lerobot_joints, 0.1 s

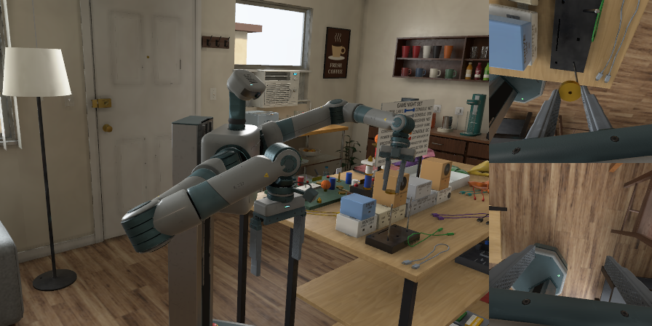R joints 113 104 -84 131 104 -115 68, 283 -544 234, 0 0 -100, -63 -78 0, 128. L joints 112 34 -108 85 -57 79 -65, 645 157 241, -10 -27 -96, 94 -35 0, 38. Torso joints 656. Base. Camera 376 -1464 712, -19 95 -24, 98 20 3
{"right_j1.pos": 112.6, "right_j2.pos": 104.3, "right_j3.pos": -83.9, "right_j4.pos": 130.7, "right_j5.pos": 104.5, "right_j6.pos": -114.6, "right_j7.pos": 68.2, "right_grip.pos": 100, "left_j1.pos": 111.9, "left_j2.pos": 34.5, "left_j3.pos": -108.0, "left_j4.pos": 85.5, "left_j5.pos": -56.6, "left_j6.pos": 78.8, "left_j7.pos": -64.7, "left_grip.pos": 30, "t1.pos": 655.8, "forward.pos": 0.0, "left.pos": 0.0, "turn_left.pos": 0.0}

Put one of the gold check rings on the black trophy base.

{"right_j1.pos": 112.6, "right_j2.pos": 104.3, "right_j3.pos": -83.9, "right_j4.pos": 130.7, "right_j5.pos": 104.5, "right_j6.pos": -114.6, "right_j7.pos": 68.2, "right_grip.pos": 100, "left_j1.pos": 111.7, "left_j2.pos": 34.0, "left_j3.pos": -108.0, "left_j4.pos": 85.4, "left_j5.pos": -56.7, "left_j6.pos": 78.5, "left_j7.pos": -64.4, "left_grip.pos": 25, "t1.pos": 655.8, "forward.pos": 0.0, "left.pos": 0.0, "turn_left.pos": 0.0}
